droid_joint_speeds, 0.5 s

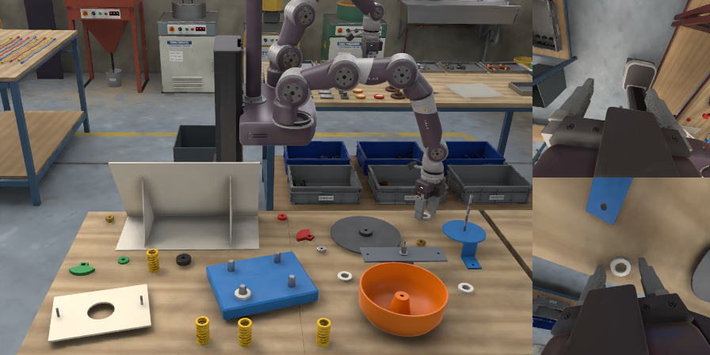R joints 12 69 4 85 0 22 41, 497 -284 22, 0 0 -100, -81 -59 0, 60. L joints 18 20 -5 116 0 49 -18, 400 301 332, 0 0 -100, 0 -100 0, 94. Torso joints 839. Base. Camera -109 -1802 914, 5 89 -45, 100 -5 2

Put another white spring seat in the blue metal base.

[0.00, 0.03, 0.00, -0.02, 0.00, -0.01, 0.00, 0.36, 0.00, 0.00, 0.00, 0.00, 0.00, 0.00, 0.00, 0.00, 0.000, 0.000, 0.000, 0.000]
